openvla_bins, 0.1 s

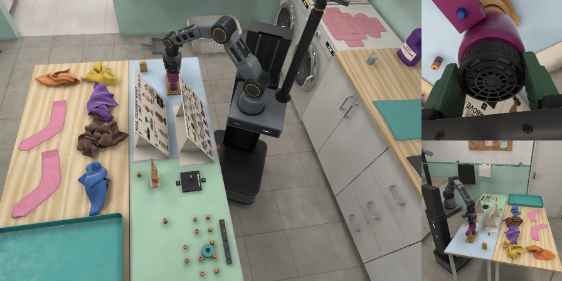R -223 -429 1675, -8 56 83, 97 23 -6, 63. Base. Camera 1347, 7 -56 -83

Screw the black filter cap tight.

128 128 128 128 132 134 149 128 128 128
